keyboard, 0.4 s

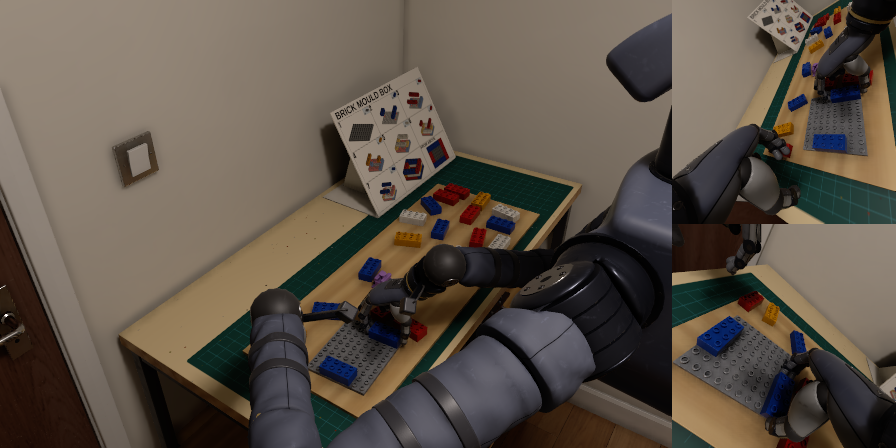R 65 820 858, -1 100 0, -84 -1 54, 58, tips 14 8 124, 24 82 125, 6 82 125, -11 43 56, -22 42 51. L -100 748 725, 0 100 0, 10 0 -100, 46, tips 15 -17 124, 24 -77 125, 6 -77 125, -10 -40 66, -21 -39 59. Camera 852, -2 55 84, 100 4 0

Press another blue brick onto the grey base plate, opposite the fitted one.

R> d2 r22 w2 z10 thumb -1 -15 0 index 0 10 0 middle 0 10 0 L> d29 f2 w123 e8 z2
